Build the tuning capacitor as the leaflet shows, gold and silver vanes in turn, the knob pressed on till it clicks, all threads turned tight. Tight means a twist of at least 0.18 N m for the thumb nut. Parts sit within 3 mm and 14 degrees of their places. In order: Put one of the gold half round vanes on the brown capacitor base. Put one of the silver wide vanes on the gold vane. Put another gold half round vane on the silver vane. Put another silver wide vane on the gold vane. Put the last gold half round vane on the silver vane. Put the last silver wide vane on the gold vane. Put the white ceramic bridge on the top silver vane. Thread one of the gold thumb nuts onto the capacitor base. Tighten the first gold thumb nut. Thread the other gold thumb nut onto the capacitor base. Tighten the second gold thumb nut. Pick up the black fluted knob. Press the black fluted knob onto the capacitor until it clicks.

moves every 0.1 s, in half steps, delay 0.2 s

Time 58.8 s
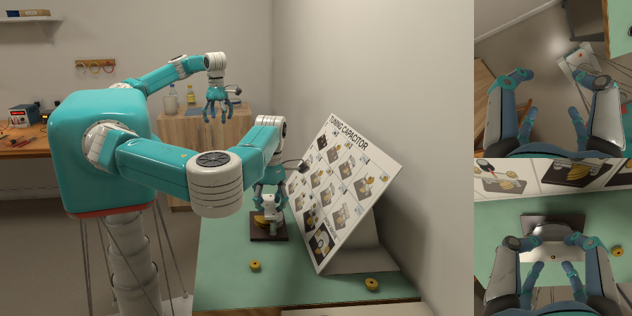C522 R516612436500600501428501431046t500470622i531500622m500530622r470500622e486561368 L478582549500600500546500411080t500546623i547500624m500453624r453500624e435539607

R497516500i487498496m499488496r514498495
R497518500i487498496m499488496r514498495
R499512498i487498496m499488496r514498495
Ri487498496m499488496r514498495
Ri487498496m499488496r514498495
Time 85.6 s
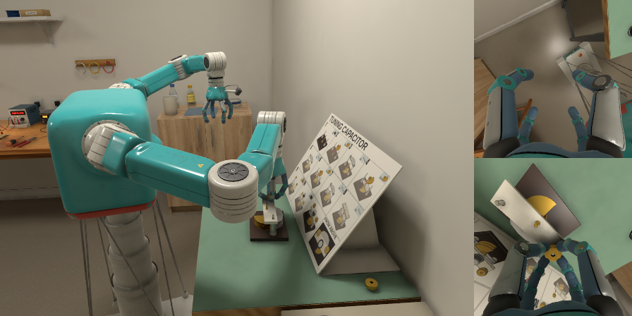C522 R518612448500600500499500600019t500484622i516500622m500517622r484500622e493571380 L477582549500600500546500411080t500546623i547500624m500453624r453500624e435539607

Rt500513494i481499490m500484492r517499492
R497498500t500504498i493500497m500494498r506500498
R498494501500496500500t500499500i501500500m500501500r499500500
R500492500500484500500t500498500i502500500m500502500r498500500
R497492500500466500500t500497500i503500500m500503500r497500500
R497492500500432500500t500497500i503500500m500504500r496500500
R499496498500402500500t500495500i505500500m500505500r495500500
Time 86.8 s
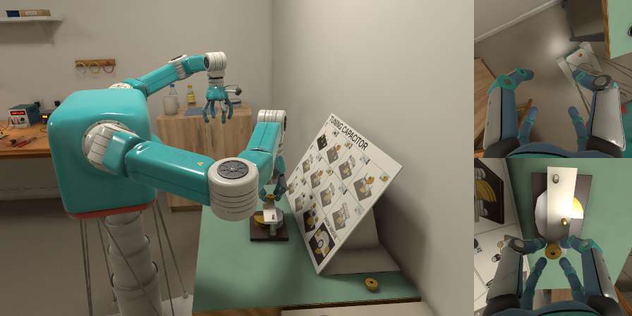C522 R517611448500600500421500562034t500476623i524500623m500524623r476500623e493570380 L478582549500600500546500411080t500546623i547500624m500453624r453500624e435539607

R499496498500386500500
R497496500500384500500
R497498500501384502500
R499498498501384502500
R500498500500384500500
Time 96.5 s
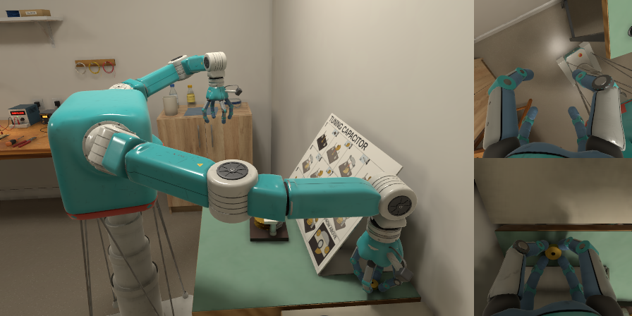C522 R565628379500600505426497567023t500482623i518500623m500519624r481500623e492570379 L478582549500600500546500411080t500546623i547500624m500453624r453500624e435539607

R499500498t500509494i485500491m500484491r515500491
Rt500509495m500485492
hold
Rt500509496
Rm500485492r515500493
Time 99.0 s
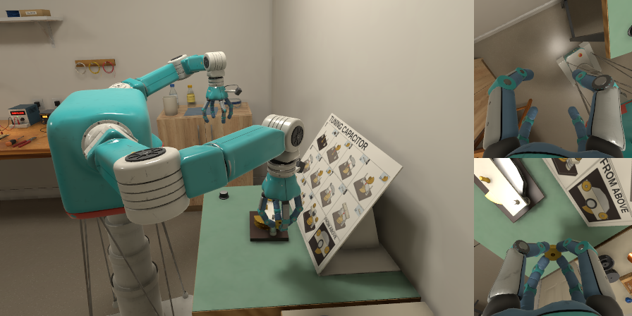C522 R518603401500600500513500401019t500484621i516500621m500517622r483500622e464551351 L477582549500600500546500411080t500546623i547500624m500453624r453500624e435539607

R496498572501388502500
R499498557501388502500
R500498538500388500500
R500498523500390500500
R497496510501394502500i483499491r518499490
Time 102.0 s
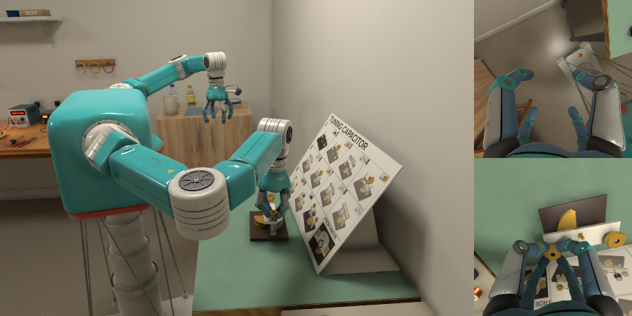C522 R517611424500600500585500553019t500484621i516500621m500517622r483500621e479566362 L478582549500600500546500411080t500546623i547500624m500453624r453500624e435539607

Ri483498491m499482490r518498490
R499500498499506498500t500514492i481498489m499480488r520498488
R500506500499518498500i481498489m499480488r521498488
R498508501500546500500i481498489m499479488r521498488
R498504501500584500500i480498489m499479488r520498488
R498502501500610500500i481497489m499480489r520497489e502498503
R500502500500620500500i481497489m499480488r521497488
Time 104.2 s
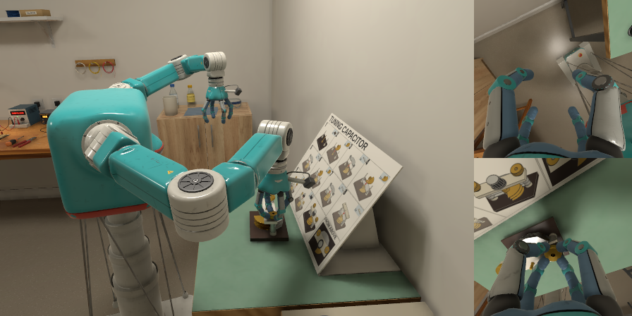C522 R517612424500600500403500478019t500484621i516500621m500517622r483500621e479567362 L477582549500600500546500411080t500546623i547500624m500453624r453500624e435539607

R499500498500622500500i481497489m499479488r520497489
R499500498499622498500i480497489m499479488r520497489
R497500500499620498500i480497489m499479488r520497489
R497500500500620500500i480497489m499479488r520497489
R497500500500620500500i480497489m499479488r520497489
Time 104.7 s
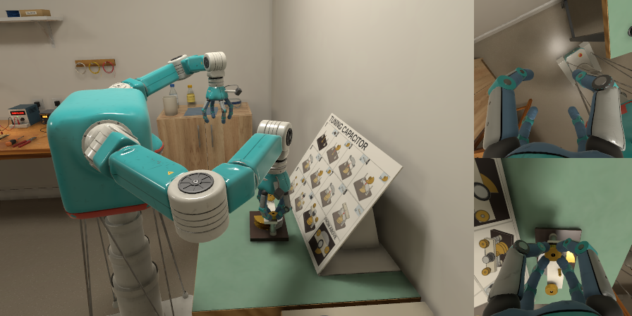C522 R517612424500600500437500578019t500484621i516500621m500517622r483500621e479567362 L477582549500600500546500411080t500546623i547500624m500453624r453500624e435539607

R497500500500596500500i480497489m499479488r520497489
R498500501500548500500i480497489m499479488r520497489
Ri480497489m499479488r520497489
Ri480497488m499480488r520497489
Ri480497489m499480489r520497489
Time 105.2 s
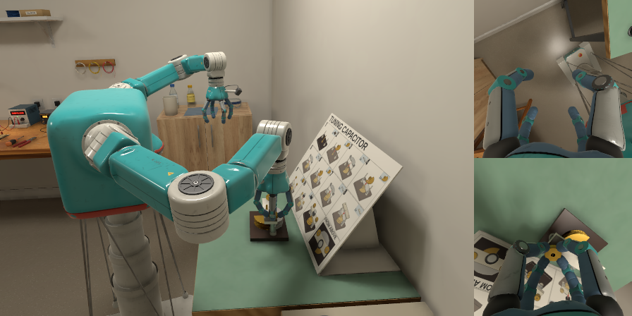C522 R517612424500600500519500598019t500484621i516500621m500517622r483500621e479568362 L477582549500600500546500411080t500546623i547500624m500453624r453500624e435539607

R499498498t500507496i490498495m500489495r511498495
R499496498t500501500i499500500m500500501r501500500
R498492501500492500500t500499500i501500500m500501500r499500500
R498492501500476500500t500497500i502500500m500502500r498500500
R500492500500448500500t500497499i503500499m500503499r497500499
R500494500500414500500
R500496500500392500500t500499500i502500500r498500500
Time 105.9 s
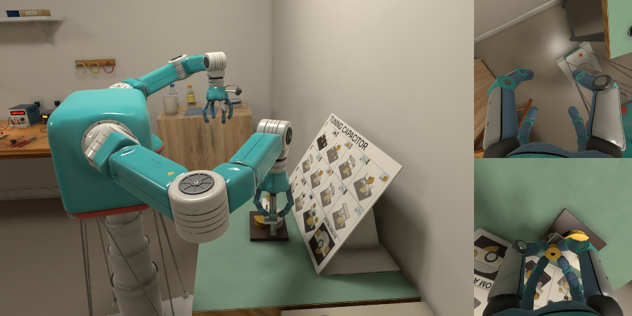C522 R517611424500600500512500599024t500481622i518500622m500519622r481500622e479567362 L478582549500600500546500411080t500546623i547500624m500453624r453500624e435539607

R500498500500384500500t500498501i503500501m500502501r498500501
R500498500500382500500t500497501i504500501m500503501r497500501
R497498500500382500500t500497501m500503501r497500501
R497498500500382500500t500497501i503500501r497500501
R499498498500382500500m500502501
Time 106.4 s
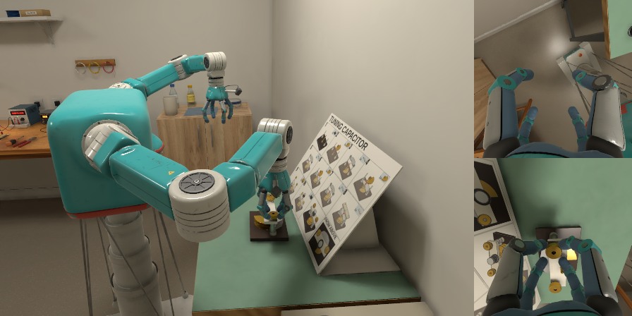C522 R517611424500600500426500567030t500478622i522500622m500522622r478500622e479567362 L478582549500600500546500411080t500546623i547500624m500453624r453500624e435539607

R499496498500382500500
R497496500501384502500
R498498501501382502500
R500498500500382500500
R499498498500382500500
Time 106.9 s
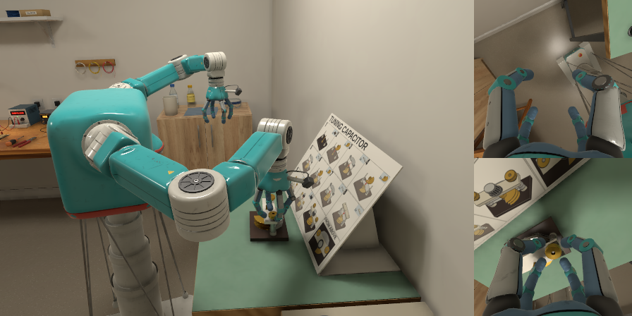C522 R517611424500600501406500466036t500475623i525500623m500525623r475500623e479567362 L478582549500600500546500411080t500546623i547500624m500453624r453500624e435539607

R497496500500382500500
R497496500500382500500
R500498500500384500500
R499498498501382502500
R497498500501382502500
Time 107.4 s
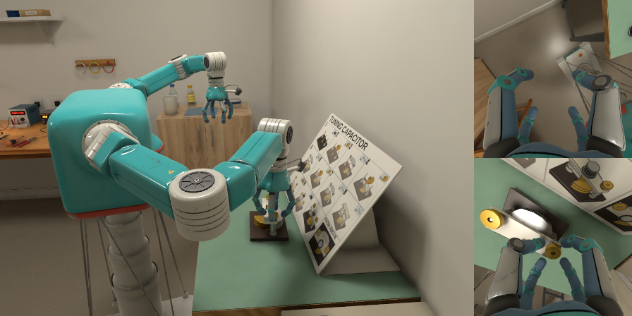C522 R517611424500600500486500401036t500475623i525500623m500525623r475500623e480567362 L478582549500600500546500411080t500546623i547500624m500453624r453500624e435539607

R497496500500382500500
R498498501500384500500
R500498500500384500500
R500498500500382500500
R499496498500382500500
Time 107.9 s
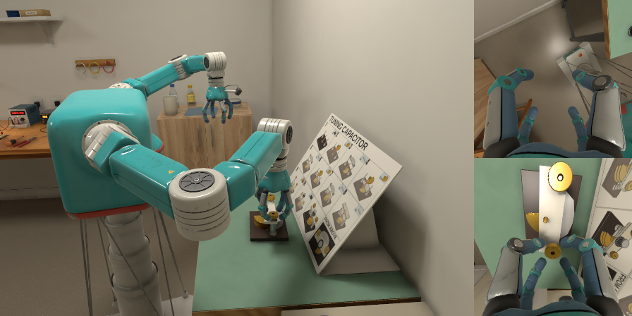C522 R517611424500600500581500442036t500475623i525500623m500525623r475500623e480567362 L478582549500600500546500411080t500546623i547500624m500453624r453500624e435539607

R497496500500382503500
R497498500500382503500
R500498500500382500500
R499498498500408500500
R497496500500456500500
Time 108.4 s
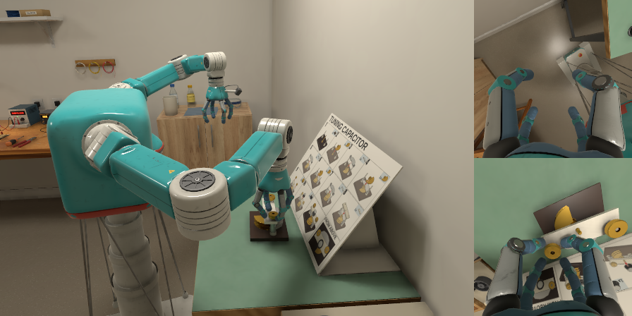C522 R517611424500600500589501545036t500475623i525500623m500525623r475500623e480566362 L478582549500600500546500411080t500546623i547500624m500453624r453500624e435539607

R497498500500488500500
hold
hold
R500500500t500507500i492500500m500491500r507500500
R500502500t500511500i488500500m500488500r511500500
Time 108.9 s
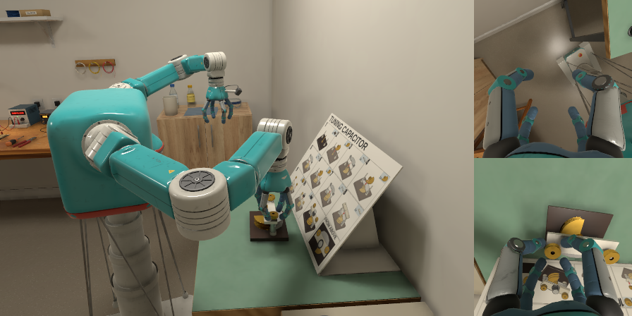C522 R517611424500600500563500578036t500475623i525500623m500525623r475500623e480566362 L478582549500600500546500411080t500546623i547500624m500453624r453500624e435539607

R499502498500502500500t500509500i491500500m500491499r509500500
R497498500500504500500t500504498i493500497m500493496r506500497
R500498500500508500500t500509494i485500491m500485491r513500492
R500500500500514500500t500513491i479500487m500479487r519500488
R499500498502524499500t500511494i484500491m500485492r514500492
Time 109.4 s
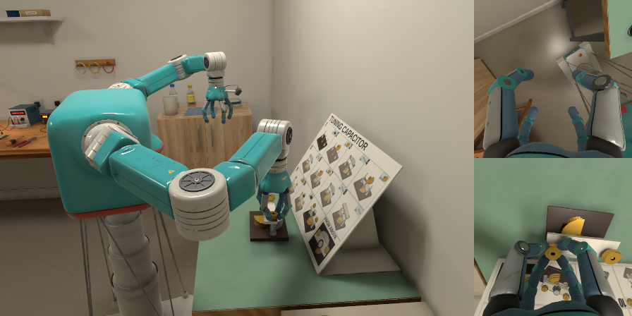C522 R517612424500600499565500576021t500482623i518500623m500517623r483500623e480567362 L477582549500600500546500411080t500546623i547500624m500453624r453500624e435539607

R499502498502538499500t500510495r513500493
R499502498500570500500i485500492
R500500500499598498500t500511495i484500491m500484492r515500493
R500500500499612498500t500512494i481500490m500482490r517500491
R498500501500616500500t500514492i479500488m500480488r519500489
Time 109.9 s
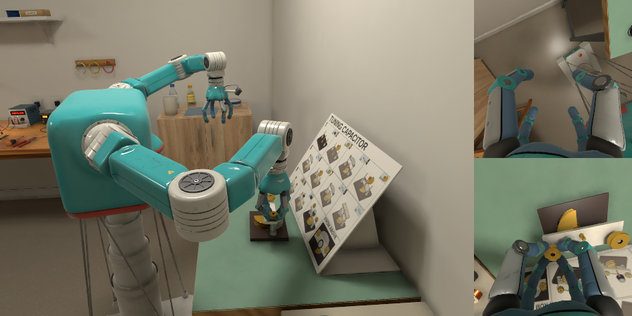C522 R517612424500600500590500543020t500483622i517500622m500516622r484500621e479567362 L477582549500600500546500411080t500546623i547500624m500453624r453500624e435539607

R498500501500618500500t500515492i478500487m500479488r521500488
R498500501500618500500
R498500501499616498500
R498500501499616498500
R498500501502616499500
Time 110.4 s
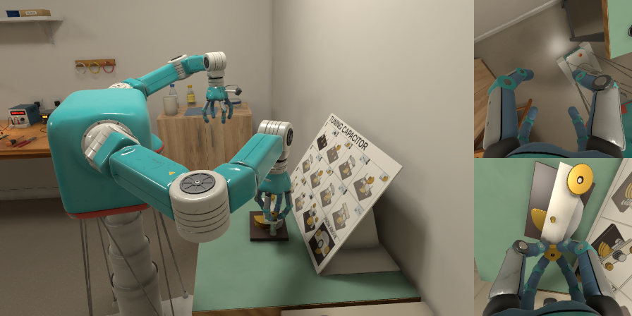C522 R517612424499600500581500441019t500483622i516500622m500516622r483500622e480567362 L477582549500600500546500411080t500546623i547500624m500453624r453500624e435539607

R500500500502618499500
R500500500499618498500
R498500501499616498500
R500500500499616498500
R500500500500616500500
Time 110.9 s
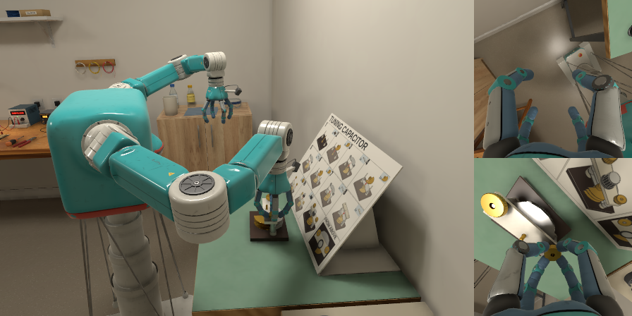C522 R517612424500600500487500401019t500483622i516500622m500516622r484500622e479568362 L477582549500600500546500411080t500546623i547500624m500453624r453500624e435539607

R500500500500618500500
R500500500499618498500
R500500500499618498500
R500500500499616498500
R500500500499616498500
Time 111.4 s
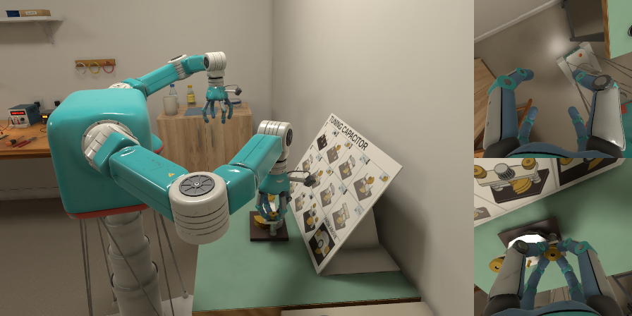C522 R517612424500600500411500454019t500483622i516500622m500516622r484500621e479568362 L477582549500600500546500411080t500546623i547500624m500453624r453500624e435539607

R500500500500616500500
R500500500502616499500
R500500500499616498500
R500500500499618498500
R500500500500618500500
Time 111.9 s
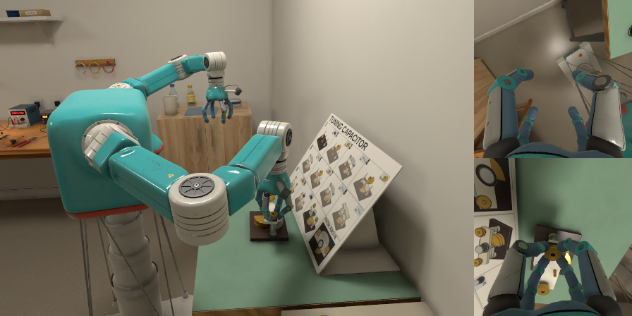C522 R517612424500600501424500565019t500483622i516500622m500516622r484500621e479569362 L477582549500600500546500411080t500546623i547500624m500453624r453500624e435539607

R500500500500618500500
R500500500500608500500
R500498500500568500500
R500500500500526500500
hold
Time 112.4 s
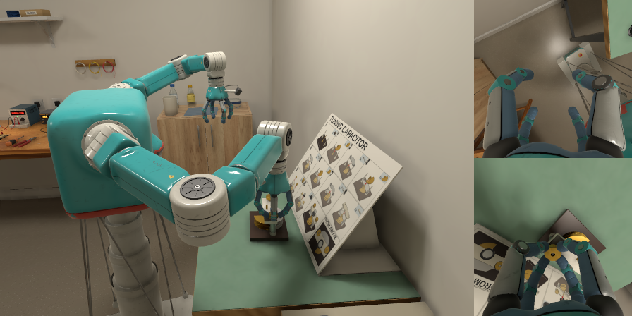C522 R517612424500600500515500599019t500483622i517500622m500516622r484500621e479569362 L477582549500600500546500411080t500546623i547500624m500453624r453500624e435539607

Rt500513493i481499489m500481489r518499490
R500498500t500511495i484499492m500485492r515499493
R500496500t500504499i494500498m500494498r505500498
R500492500500496500500t500499500i501500500m500501500r499500500
R499492498500484500500t500498500i502500500m500502500r498500500
R499492498500466500500t500497499i502500499m500503499r497500499
R497492500500432500500t500497499i503500499m500503499r496500499
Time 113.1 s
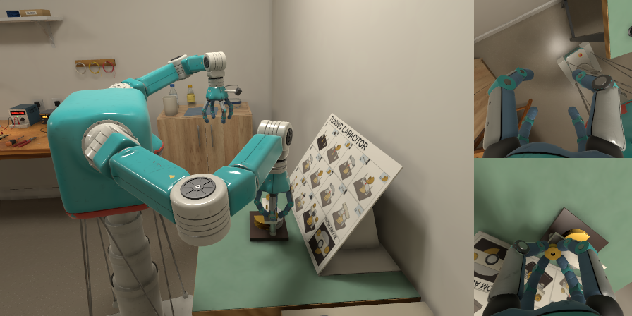C522 R517612424500600500519500598021t500482622i518500623m500516622r483500622e480569362 L477582549500600500546500411080t500546623i547500624m500453624r453500624e435539607

R497496500500400500500r497500500
R497498500501386502500t500499500i503500500m500504500
R499498498501382502500t500498501i503500501m500504501r497500501
R500498500500382500500t500498501r497500501
R500498500500382500500t500498501i502500501m500503501r497500501
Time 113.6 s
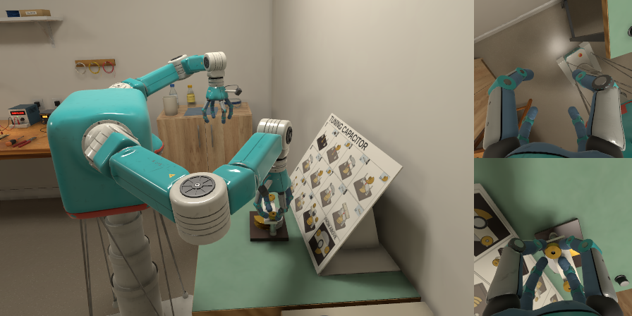C522 R517611424500600500452500588029t500478621i522500622m500521622r479500621e480569362 L478582549500600500546500411080t500546623i547500624m500453624r453500624e435539607

R497496500500382500500t500498501
R497496500501384502500r498500501
R497496500501382502500
R500498500500382500500
R500498500500382500500
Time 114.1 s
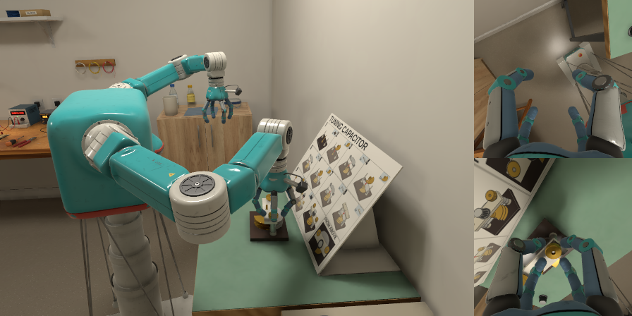C522 R517611424500600500400500498036t500475623i524500623m500525623r476500623e480568362 L478582549500600500546500411080t500546623i547500624m500453624r453500624e435539607

R499498498500382500500
R499496498501382502500
R497496500501384502500
R497498500500382500500
R497498500500382500500
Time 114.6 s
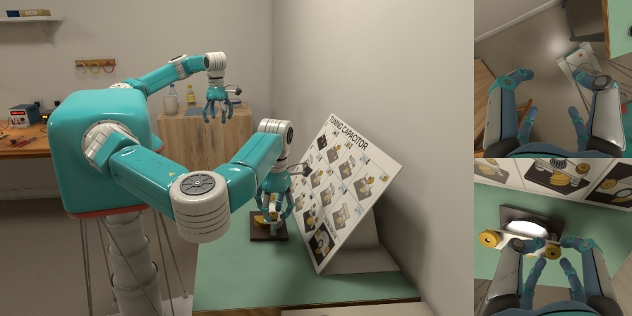C522 R517611424500600500455500410036t500475623i524500623m500525623r475500623e480568362 L478582549500600500546500411080t500546623i547500624m500453624r453500624e435539607

R499498498501384502500
R500496500501384502500
R500498500500382500500
R497498500500382500500
R497498500501382502500
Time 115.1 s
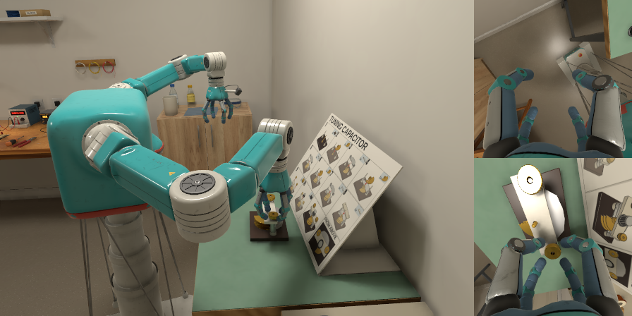C522 R517611424499600500558500419036t500475623i524500623m500525623r475500623e480568362 L478582549500600500546500411080t500546623i547500624m500453624r453500624e435539607

R499496498501382502500
R500496500500382500500
R500498500500382500500
R497498500500382500500
R497498500501392502500
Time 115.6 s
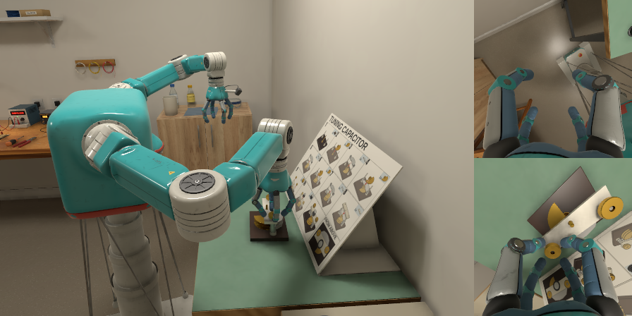C522 R517611424500600500599500514036t500475623i524500623m500525623r475500623e480567362 L478582549500600500546500411080t500546623i547500624m500453624r453500624e435539607

R497498500500430500500
R500498500500474500500
hold
hold
R497500500t500504500i496500500m500497500r504500500
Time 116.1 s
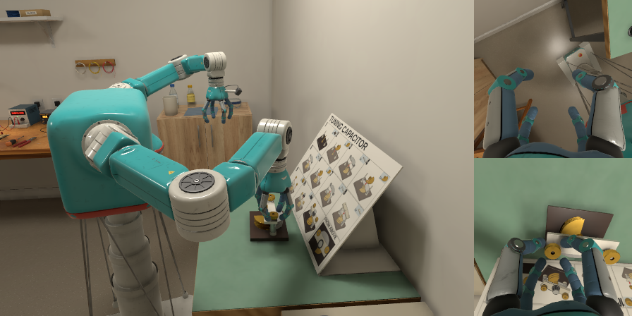C522 R517611424500600500563500577036t500475623i524500623m500525623r475500623e479567362 L478582549500600500546500411080t500546623i547500624m500453624r453500624e435539607

R497502500t500512500i488500500m500489500r512500500
R497502500500502500500m500489500
R500498500500504500500t500503499i496500499m500496499r504500499
R500498500500508500500t500507495i490500494m500491495r510500494
R500498500500514500500t500514491i480500487m500482489r519500488
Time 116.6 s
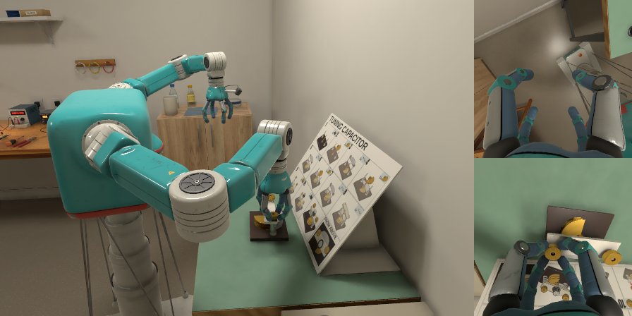C522 R517612424500600500564500577022t500483624i518500624m500518623r482500624e479567362 L477582549500600500546500411080t500546623i547500624m500453624r453500624e435539607

R500500500500524500500t500517490i476500485m500478487r523500486
R500502500499538498500t500514492i479500488m500482490r519500489
R500500500499568498500t500512494i482500490m500485492r517500491
R500500500500598497500t500514492i480500488m500482490r519500489
R500500500502614499500t500516491i478500486m500480488r521500487
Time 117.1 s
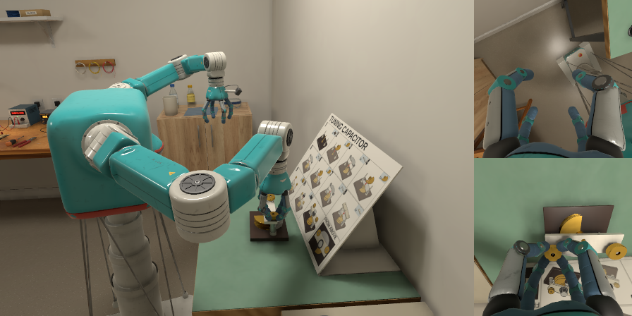C522 R517612424500600500574500567019t500483622i517500622m500516622r484500622e480568362 L477582549500600500546500411080t500546623i547500624m500453624r453500624e435539607

R500500500500618500500
R500500500500616500500i478499487
R500500500499616498500i478499487r521499487
R500500500499616498500
R500500500499616498500
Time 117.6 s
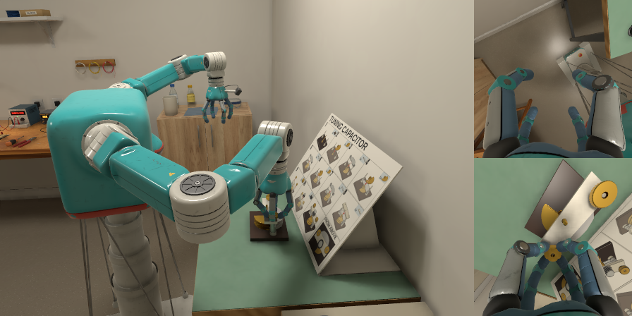C522 R517613424499600500595500470019t500484622i516500622m500516621r484500622e480568362 L477582549500600500546500411080t500546623i547500624m500453624r453500624e435539607

R500500500500616497500
R500500500500618497500
R500500500500616500500
R500500500500616500500
R500498500499616498500
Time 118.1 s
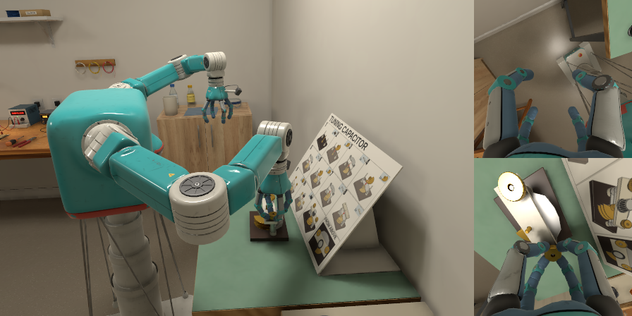C522 R517613424500600500519500402019t500484622i516500622m500516621r484500622e479569362 L477582549500600500546500411080t500546623i547500624m500453624r453500624e435539607

R500498500499616498500
R500500500500616500500
R500500500500616500500i478499487r521499487
R500498500499618498500i478499487r521499487
R500498500499616498500t500515492i478499487r521499488
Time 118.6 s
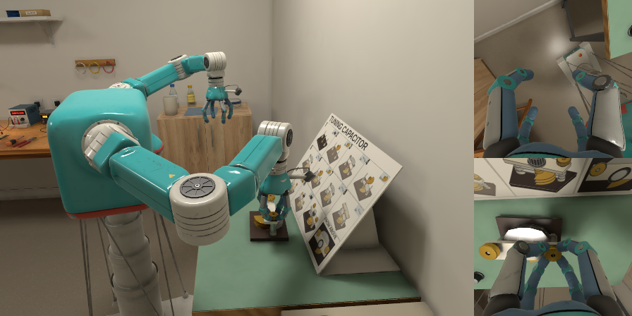C522 R517613424500600500423500436019t500484622i516500622m500517622r484500622e479569362 L477582549500600500546500411080t500546623i547500624m500453624r453500624e435539607

R500498500499616498500i478499487r521499488
R500498500499616498500i478499487r521499488
R500498500499616498500i478499487r521499488
R500498500500616500500i478499487r521499488
R500498500502618499500i478499487r521499488
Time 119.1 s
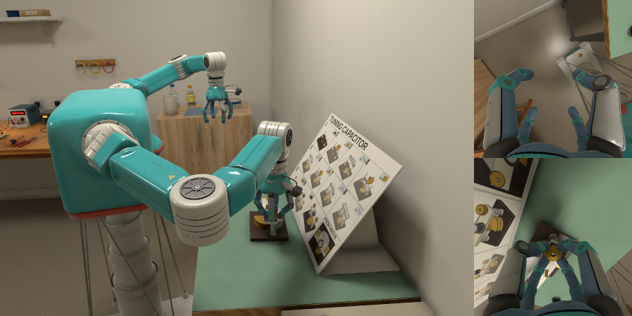C522 R517613424500600500407500538019t500484622i517500622m500517622r484500622e479570362 L477582549500600500546500411080t500546623i547500624m500453624r453500624e435539607

R498498501499616498500i478499487r521498488
R498498501499616498500i478498487r521498488
R500498500500608500500t500513493i481498490m500483491r517498491
R500498500502568499500t500515492i479498488m500481490r520498489
R500498500500526500500t500515491i478498487m500480489r521498488
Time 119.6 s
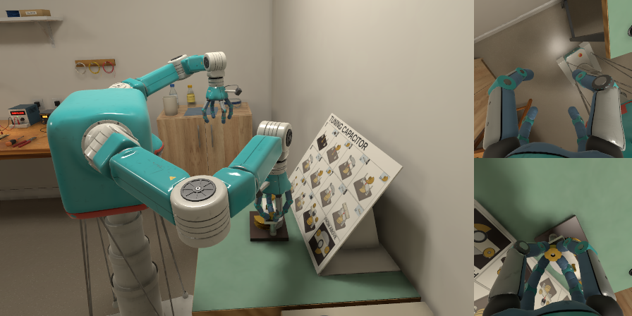C522 R517613424500600500489500599019t500484622i517500622m500516621r484500622e480570362 L478582549500600500546500411080t500546623i547500624m500453624r453500624e435539607

Ri477498486r521498488
Ri477498486r521498488
Rt500512494i482499491m500485492r516498492
R498494501t500504499i494499498m500495498r506499498
R498492501500498500500t500499500i501500500m500501500r499500500
R500490500500484500500t500498500i502500500m500502500r498500500
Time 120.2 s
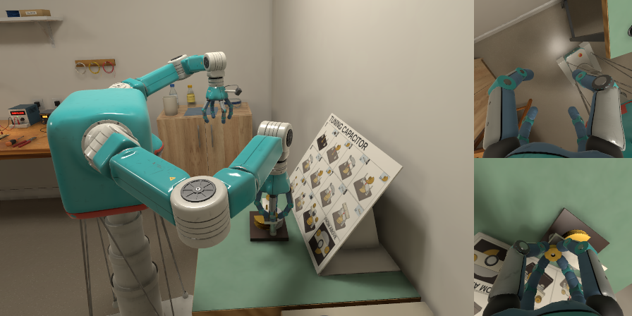C522 R517613424500600500520500598020t500483622i517500622m500516622r484500622e480571362 L477582549500600500546500411080t500546623i547500624m500453624r453500624e435539607

R500490500502464499500t500497499i503500499m500503499r497500499
R497492500502432499500t500497500i503500500m500504500r496500500
R497496500500402500500i503500499m500503500
R499498498498388501500t500498500i503500500m500503501r497500500
R499498498500384500500t500498500i503500500m500503501r497500500
